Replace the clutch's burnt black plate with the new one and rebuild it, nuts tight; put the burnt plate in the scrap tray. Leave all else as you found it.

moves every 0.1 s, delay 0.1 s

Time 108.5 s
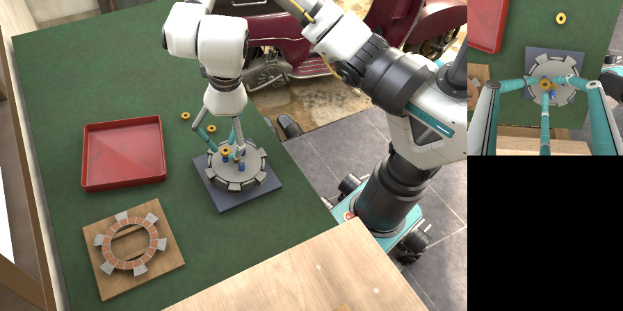C555 R498670375500600500598500479031t500478699i519511699m481511699e508600464

R501504499500575500500t500508498i490495497m510494497
R501505500500576500500t500498502i504502502m495503502e506490499
R501505500500576500500t500498501e507489499
R501504500500563500500t500496501i505503502m493502502e505492499
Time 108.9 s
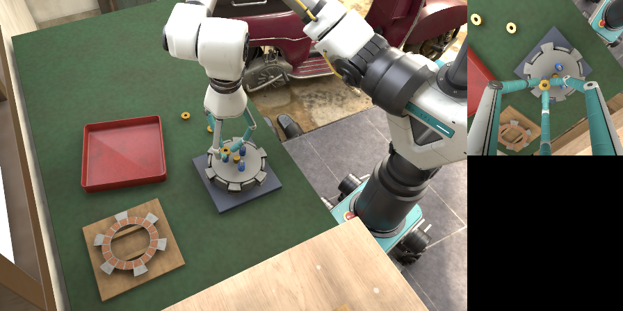C555 R498672375500600500544500410023t500481699i515508699m485509699e510595463

R501501500500539500500t500498500m498501500
R502499500500518500500t500505500i496498500m505497500
R501499500500506500500t500505500m505497500
R501499500500502500500t500505500i495497500m505497500
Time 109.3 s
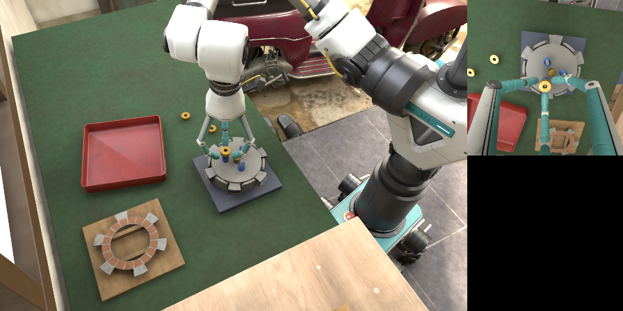C555 R498673375500600500500500400025t500482700i517509700m484509700e511593463

Rt500501500i495498500m505497500
Rt500504499i495498498m505497498
Rt500511496i486493494m514492494
Rt500518493i478487490m522487490
Rt500520493i476486489m524486489
R502498500500496500500i476486489
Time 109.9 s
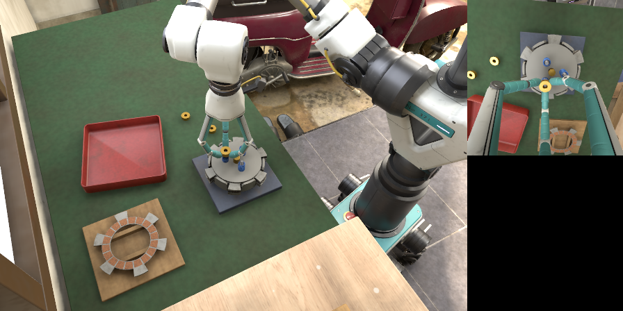C555 R498673375500600500499500400017t500485699i514508699m487508699e511593463

R502498499500475500500t500518493
R502498499500451500500
R502498499500434500500e490517502
R502498499500427500500
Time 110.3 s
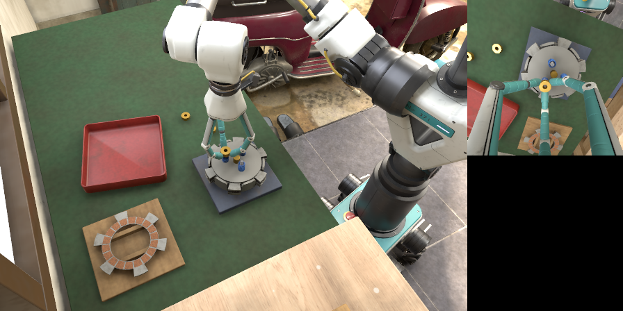C555 R498673375500600500533500406017t500485698i513508699m487507699e510594463

R502498499500425500500
R502498500500425500500e490517502
R502498500499425500500
R502498500499425500500t500518494i478485490m525488489
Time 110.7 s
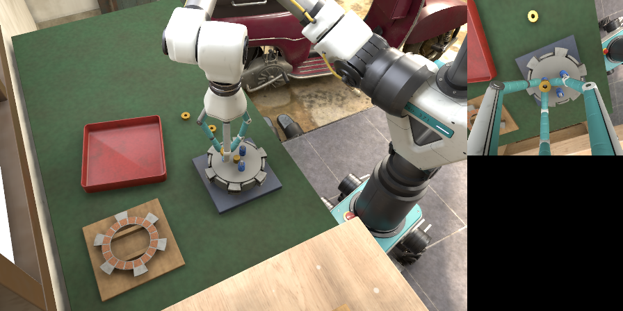C555 R498673375501600500597500476017t500485698i513508699m486507699e507601464

R502498500500424501500e492516501
R502498499500424501500
R502498500500424500500
R502498500500425500500
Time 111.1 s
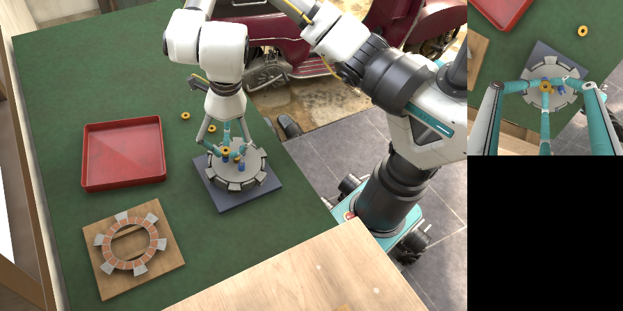C555 R498673375500600500579500561017t500485698i514507699m487508699e504605463

R502498500500425500500e495511501
R502498500500425500500
R501498500500424500500
R501498500499424500500e495513501
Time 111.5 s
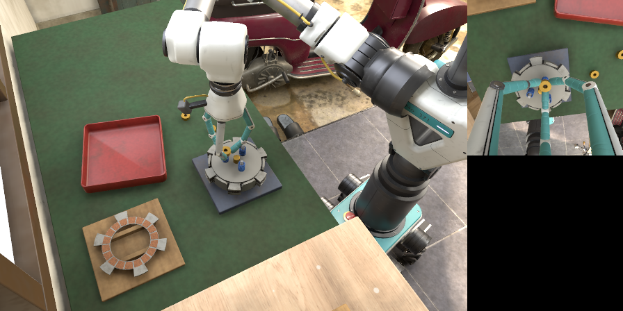C555 R498673375500600500502500600017t500485698i514507699m487508699e503607463

R501498500499424500500
R501498500500425500500
R501498500500425500500e496510501
R501498500500425500500
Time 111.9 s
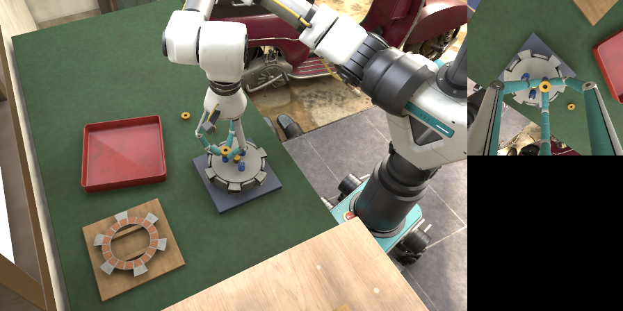C555 R498673375500600500423500564017t500485698i514507699m487508699e502610463

R501498500500424500500e495513501
R502498500500424500500
R502498500500424500500
R501498500500425500500
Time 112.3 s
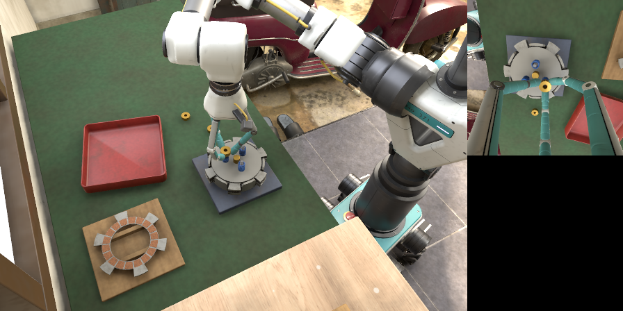C555 R498673375500600500402500479017t500485698i514507699m487508699e500613463

R501498500500425500500i476486489m523486489e497508499
R501498499500429500500t500513496i482489493m518489493
R502498500500448500500t500505499i494496498m506496498
R502498500500475500500t500499500i501500500m500501500
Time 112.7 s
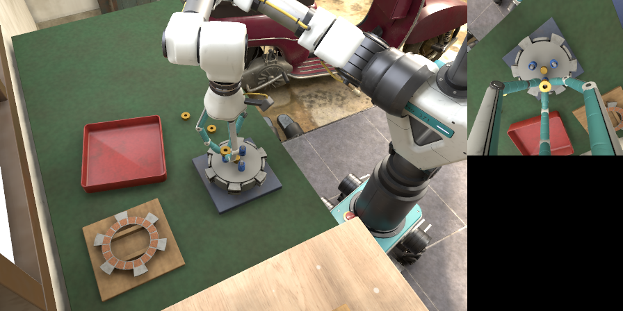C555 R498673375500600500448500415018t500484699i514508699m487507699e500615462

R502496500500511500500i501500500m499501500
R501493500500541500500t500501500i500499500m501500500e501499502
R501491499500560500500t500500499i500499500m501500500e501498502
R502491499500568500500t500497500i502502500m498502500e502496502
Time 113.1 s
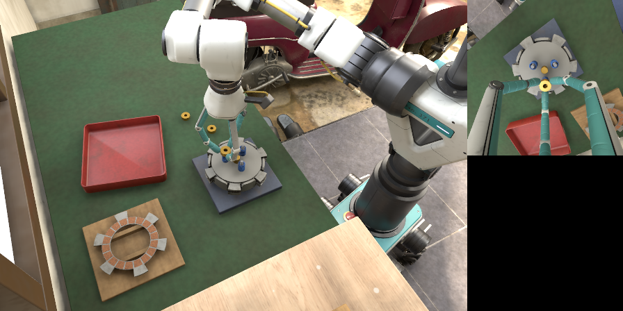C555 R498671375500600500424500435022t500483699i516508700m485509700e500614463

R502493499500570500500t500496499i503503499m497502499e502496501
R502496500500570500500i503502499
R501498500500570500500t500498501i502501500m497501500
R501498500500569500500t500499501
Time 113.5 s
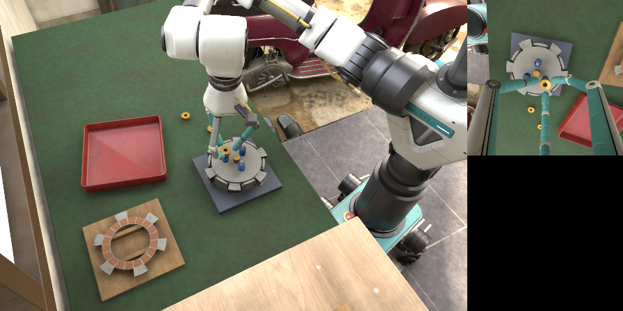C555 R498670375500600500400500502029t500479698i519510699m483511699e501612463

R502498500500570500500i501501501e503496502
R502499500500570500500
R501499500500570500500t500499500
R501499500500569500500e503496502
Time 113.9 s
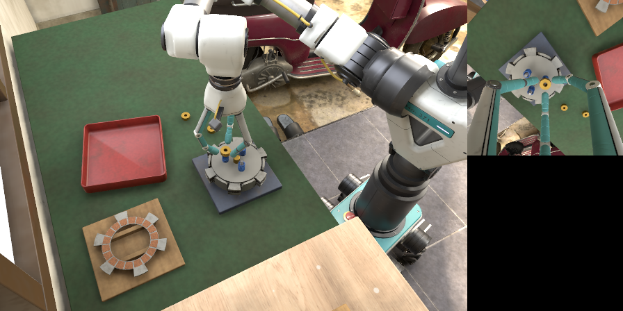C555 R498670375500600500442500581031t500478699i520511700m481511699e502609463

R502498500501569500500
R502499500501570500500
R501499500500570500500e503496501
R501499500500570501500t500502500i498499500m501500500
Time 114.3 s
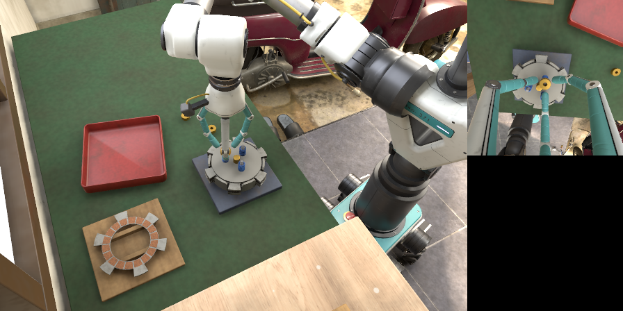C555 R498670375500600500521500598032t500477699i520511700m481511699e504606463

R501500500500570500500t500504499i493496498m506497498
R502501500500570500500t500501500i499499500m501500500
R502503499500570500500e503495501
R502504500500569500500t500499501m497501501
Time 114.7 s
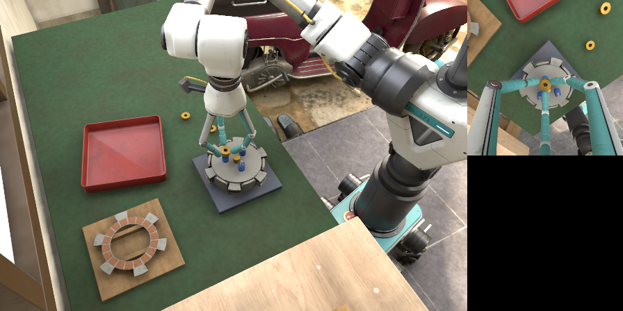C555 R498671375500600500586500551027t500479699i517509699m483510699e506603464

R501505500501569500500i501501500
R501504500500566500500e504494500
R501502500500548500500e502498500
R501500500500526500500t500503500i497499500m502499500
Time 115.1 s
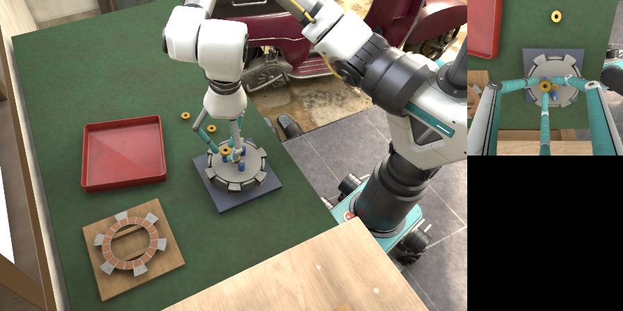C555 R498673375500600500598500478029t500479700i518510699m482510699e507600464

R501499500500510500500t500505500i496498500m504498500
Rt500505500i496498500
Rt500505500i496497500m504498500
Rt500501500i499499500m501500500
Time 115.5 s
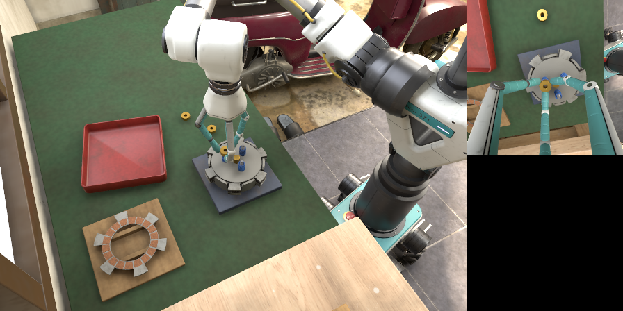C555 R498673375500600500595500469022t500483700i515509700m485509700e507600464

Rt500508497i490494496m509495496
Rt500515494i481489492m518489492
Rt500520492i475486489m524486489
hold
R502498500500488500500i477485489
R502498499500466500500
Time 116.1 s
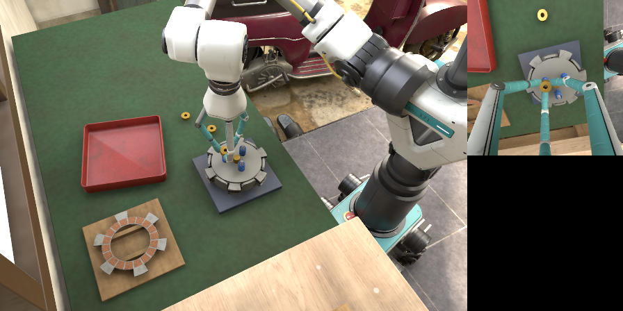C555 R498673375500600500595500470018t500486699i513509699m486508699e507600464

R502498499500445500500m524487490
R502498499500434500500e493512499
R502498500500431501500
R502498500500430500500
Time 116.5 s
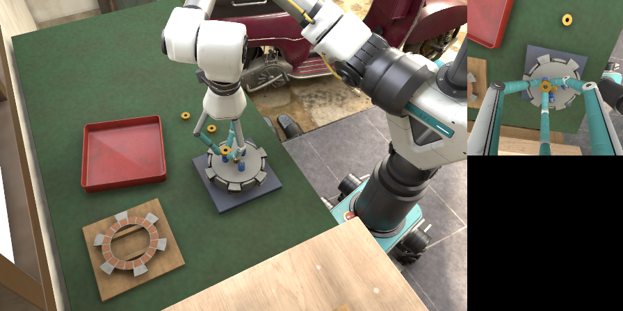C555 R498673375500600500595500531018t500486699i513508699m487508699e505603463

R502498500500430500500e493514501
R502498500500429500500
R502498500499429500500
R502498500499429500500
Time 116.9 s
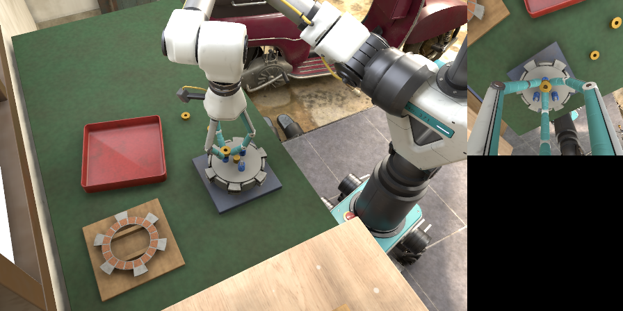C555 R498673375500600500541500591018t500485699i513508699m486508699e504606463

R502498500500430500500e495512502
R501498500500430500500
R501498500500430500500
R501498500500429500500
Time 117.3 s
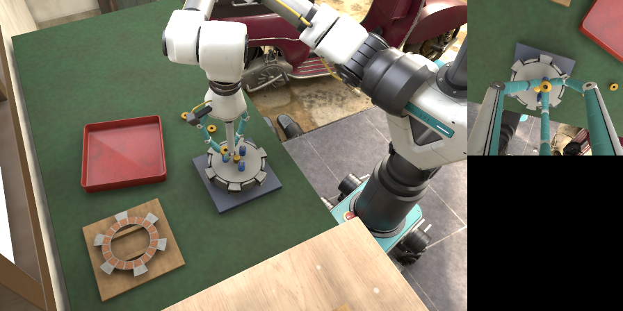C555 R498673375500600500460500592018t500485699i513508699m486508699e502609463

R501498500499429500500e496511501
R501498500500429500500
R501498500500430500500
R501498500500430500500e496510501
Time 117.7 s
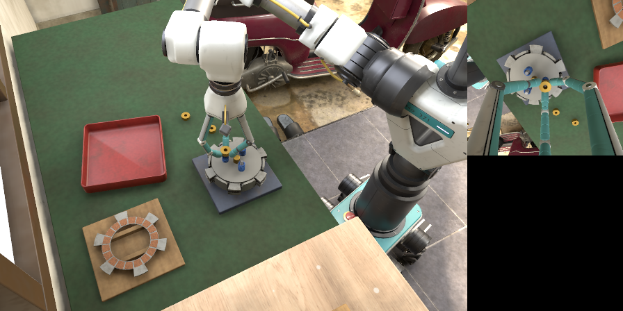C555 R498673375500600500405500531018t500485699i513508699m486507699e501611463

R501498500499430500500
R501497500500429500500
R501496500500429500500
R501496499500429500500e496509499
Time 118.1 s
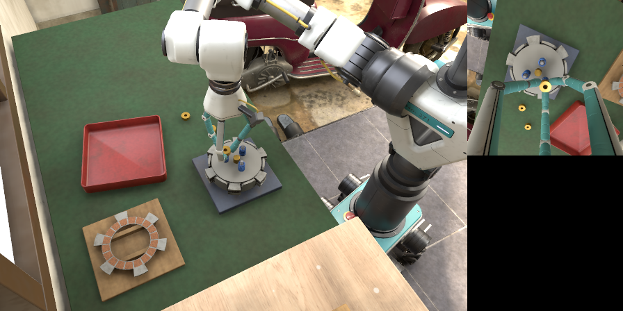C555 R498672375500600500413500450018t500485699i514507699m487508699e500613463

R502497500500442500500
R502498500500464500500t500517494i476487490m522486490
hold
hold
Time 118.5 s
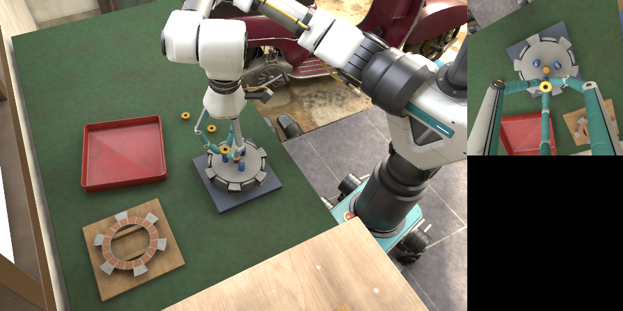C555 R498672375500600500458500409018t500486699i514507699m487509699e499615462

Ri475487489
hold
R501497500500501500500
R501490500500505500500
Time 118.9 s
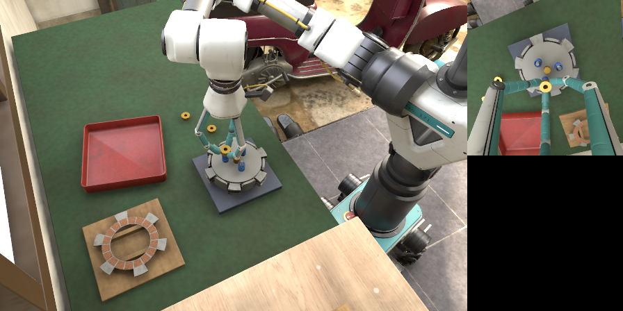C555 R498672375500600500459500409018t500486699i514508699m487508699e499615462

R501483503500510500500
R499481516500518501500
R496485532500527501500
R493491552500536500500
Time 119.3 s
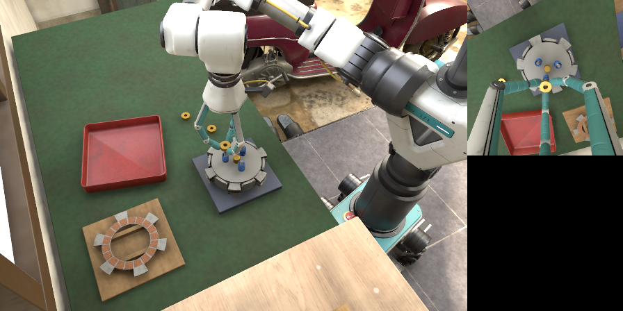C555 R498667378500600500447500415018t500486699i514508699m487508699e502615466

R491495564500541500500
R492498565500541500500
R493499560501538500500
R494499551501533500500
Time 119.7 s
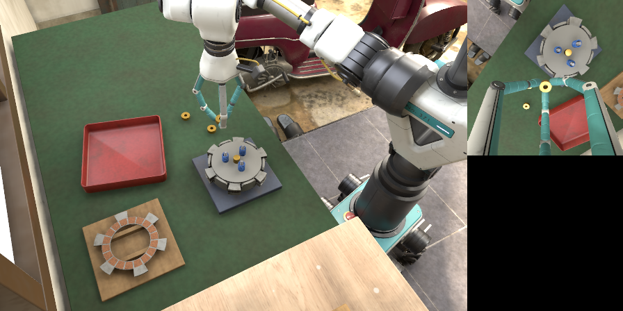C555 R495666399500600499414499449018t500486699i514508699m487508699e509627482

R496499536501523500500e515523521
R498499523501514500500
R500498513501508500500
R500499510501507500500i475488489m522485490
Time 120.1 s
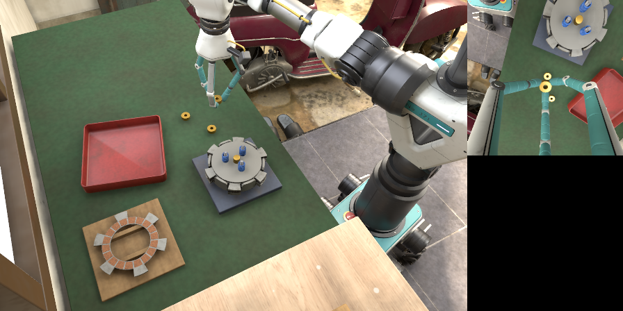C555 R493666410500600499404500472018t500486699i514508699m487508699e513633488

R499499509501507500500
R500499510501506501500
R500498510500506501500
R500499510500506501500
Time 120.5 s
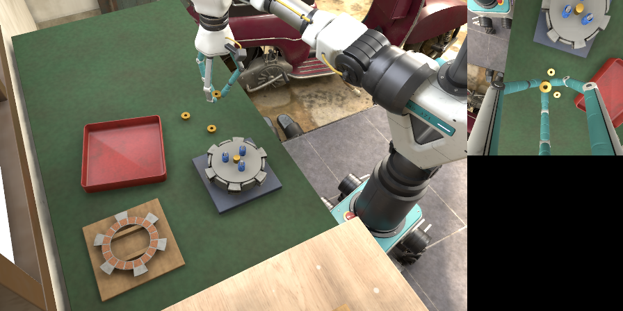C555 R493666415500600500402500481018t500486699i513509699m486507699e516633490

R500499510500507500500i476486489m524487489e512498511
R499499511500507500500e513498512
R499499512500507500500
R500498512500507500500
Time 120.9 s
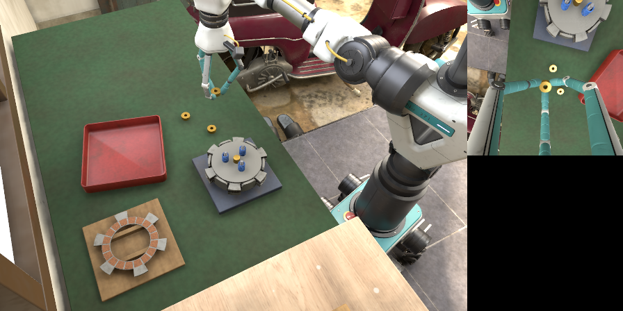C555 R492667417500600500401500487018t500486699i513508699m487508699e518632493

R500498510500507500500
R499500511500509500500
R498509522500521500500
R496521535500536500500e559457528
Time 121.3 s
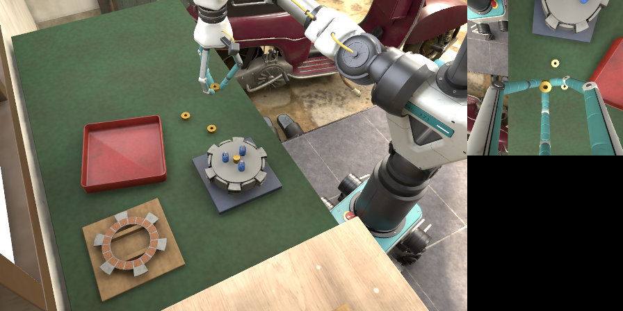C555 R492667422500600500400500498018t500486699i513508699m487508699e527626498

R496539535500547501500e559460524
R498554525500551501500
R499558511500545501500
R500551504500535500500
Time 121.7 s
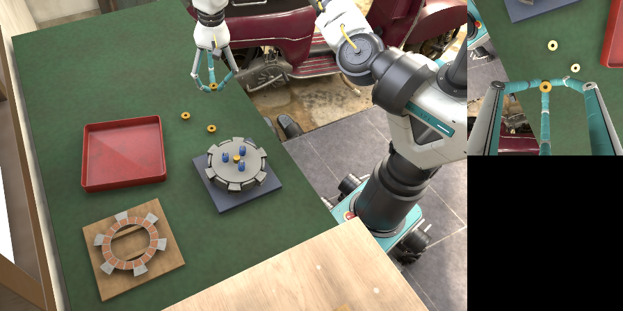C555 R490681432500600501413500549018t500486699i513508699m487508699e543615504

R502537501499521500500
R502526500
R502515499500503501500
hold
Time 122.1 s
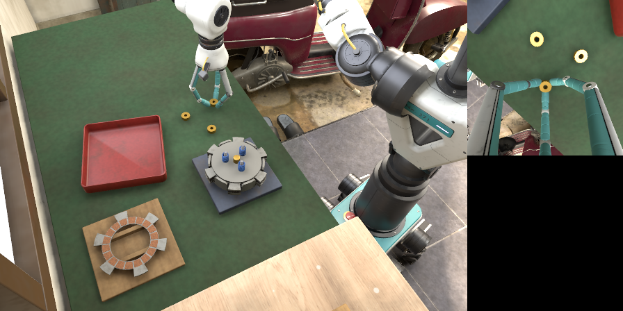C555 R490695433501600500428500569018t500486699i513508699m487508699e544615504

hold
hold
Rt500514495i479488491m520488491
Rt500506498i491495497m508495497
Rt500499500i500501500m499500500
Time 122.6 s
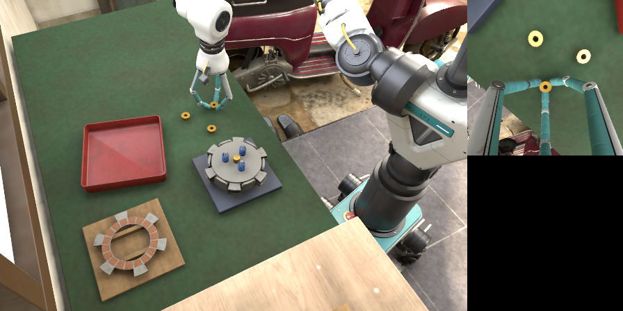C555 R490696433500600500428500569018t500485699i513508699m487508699e544615504

Rt500499500i501501500m499501500
Rt500499500i501501500m499501500
Rt500498500i501501500m499501500
Rt500496500i504502500m497502500
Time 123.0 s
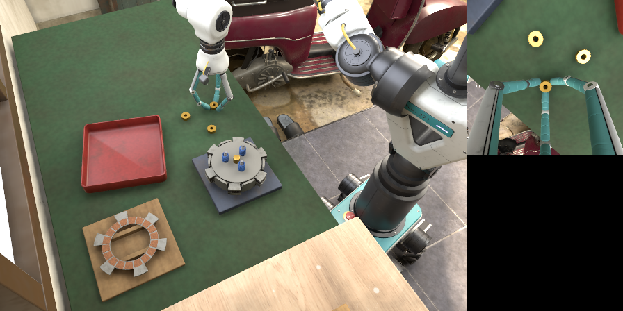C555 R490696433500600500428500569023t500483699i516510699m485509699e544615504

Rt500494500i505502500m495502500
hold
hold
R501498500
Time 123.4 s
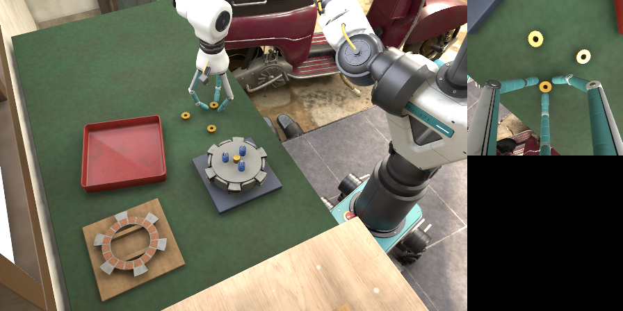C555 R490696433500600500428500569034t500477699i520512699m480511699e544615504

R501489500500501500500t500499500
R501476500500502500500t500497500i502501500m498502500
R501459500500506500500t500492500i507504500m493504500
R501448499500512500500t500487500i511507500m488507500
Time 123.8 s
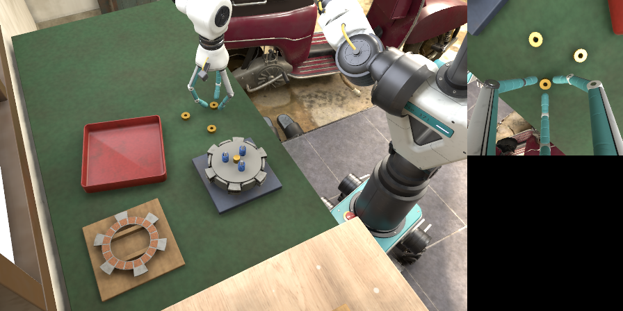C555 R490689433500600500430500571040t500473699i523513699m477513699e544614504

R503442493500517500500t500484500i514508500m486508500
R505443485500521500500t500483500i515509500m485509500
R509453471500522500500t500483500i516509500m485509500
R513466458500522500500t500483500i516509500m484509500
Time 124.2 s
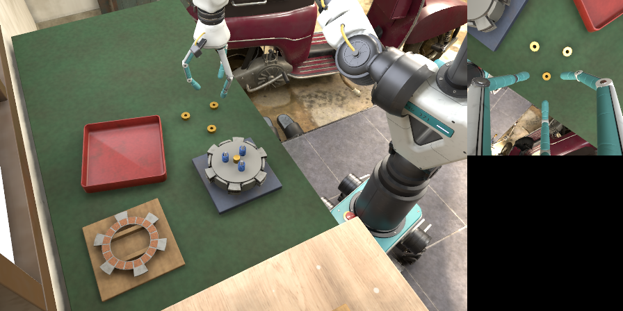C555 R491671429500600500447500585082t500452699i541524700m459524699e541610501

R515480448500521500500t500483500i516509500m484509500
R517490443499519500500t500483501i515509500m484509500
R518496441499518500500t500483501i515509500m485509500e480463464
R518498440499518500500t500483500i515509500m485509500e486455459
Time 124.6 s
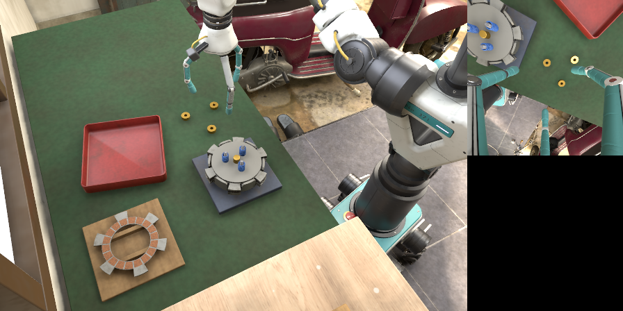C555 R496666410500600501469499595128t500429700i561535700m439535700e532600491

R518498439499518500500t500483500i515509500m485509500e489452454
R517499439499518500500t500486500i512507500m488507500e490455450
R517499440499518500500t500492500e492458448
R517499441499518500500e490466448
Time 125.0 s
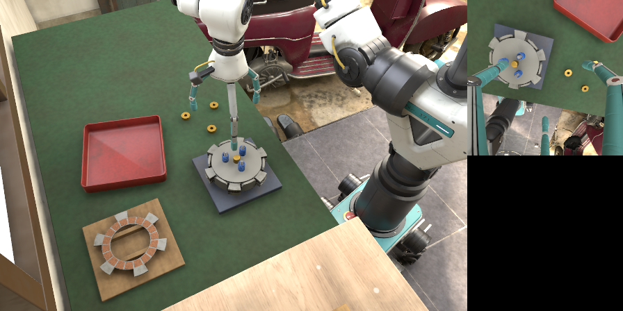C555 R501666389500600501490499599166t500410700i577545700m422545700e529582473

R514503450498516500500e486482458
R511509463498514500500e485493470
R506510479498509500500e489500484
Re494502494
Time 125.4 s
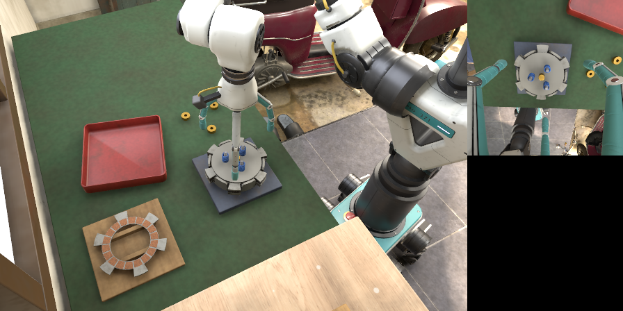C555 R505668375500600501507499600167t500410700i578545700m422545700e525576460

hold
hold
hold
hold
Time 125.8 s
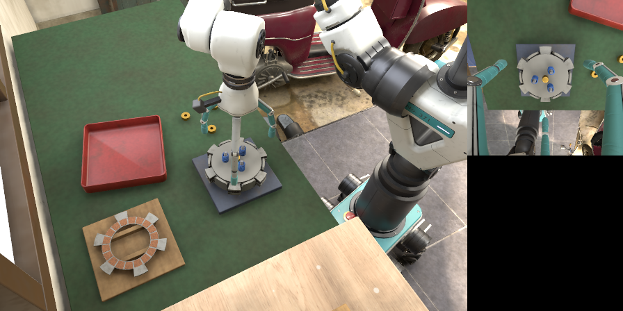C555 R505669374500600500508500600167t500410700i578545700m422545700e525576460

R502509500
R502520500
R502529501
R502530500
R502526500
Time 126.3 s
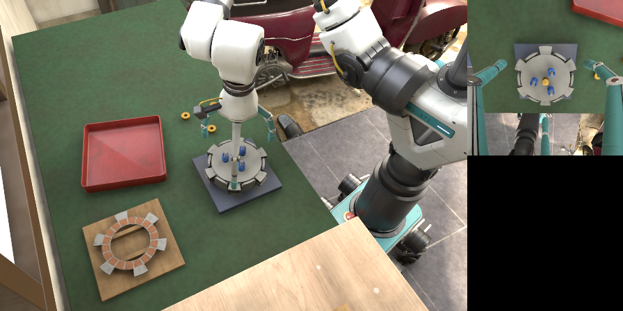C555 R505676374500600500508500600167t500410700i578545700m422545700e522578458

R502521500
R501513500
hold
hold
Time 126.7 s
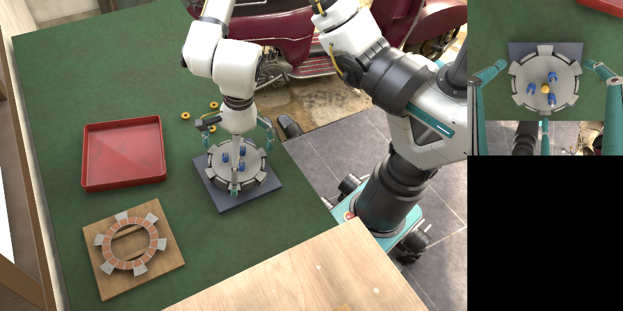C555 R505683374500600500508500600167t500410700i578545700m422545700e520579457

R502499500t500502500i499499500m502498500
Rt500508500i494496500m504497500
Rt500509500i492495500
Rt500504500i497498500m504498500
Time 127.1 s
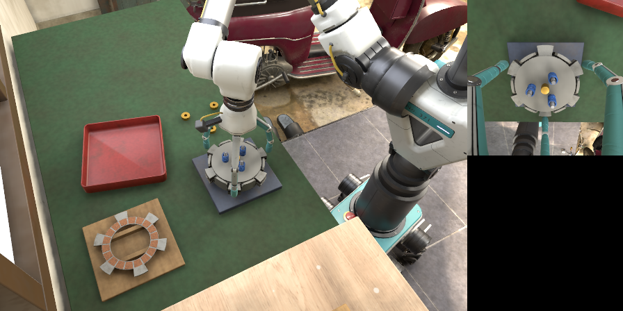C555 R505683374500600500508500600155t500417700i572542700m426542700e520579457

Rt500499500i501501500m504498500
Rt500501500i499499500m501500500
Rt500510501i488493502m510494502
Rt500518502i478487503m520488504
Rt500523503i471483503m529484504
hold
hold
Rm527484503
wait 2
R501490500
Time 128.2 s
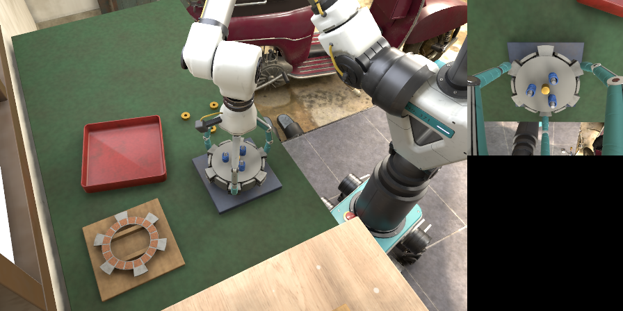C555 R505683374500600500508500600150t500420700i571541700m429541700e520579457

R501481500
R502470500
R502463500
R501463501
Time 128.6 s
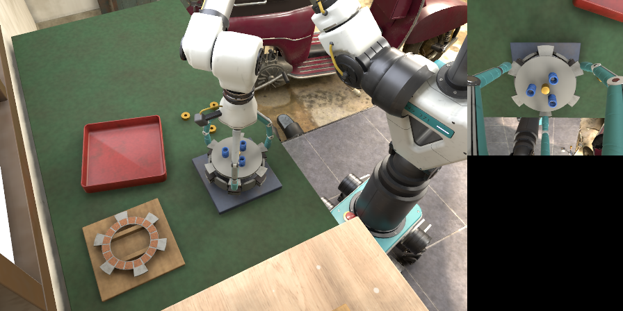C555 R505675374500600499508501600150t500420700i571541700m429541700e523578459

R500466503
R495475512
R490483523
R483491538
